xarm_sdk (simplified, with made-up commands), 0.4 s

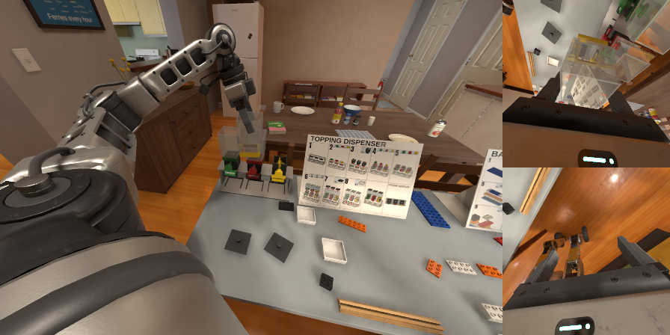R 271 -260 260, 0 0 -100, 0 -100 0, 110. L 442 405 375, 23 -26 -94, 73 68 0, 76. Base. Head 45 38. Camera 101 61 581, 56 56 -61, 71 -71 0
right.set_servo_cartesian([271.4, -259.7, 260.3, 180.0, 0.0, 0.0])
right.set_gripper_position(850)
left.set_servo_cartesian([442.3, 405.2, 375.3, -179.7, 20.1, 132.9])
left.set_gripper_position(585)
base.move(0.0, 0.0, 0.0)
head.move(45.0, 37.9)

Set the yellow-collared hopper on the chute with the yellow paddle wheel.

right.set_servo_cartesian([271.5, -259.8, 260.1, 180.0, 0.0, 0.0])
left.set_servo_cartesian([511.0, 386.0, 433.2, -180.1, 20.1, 129.5])
left.set_gripper_position(507)
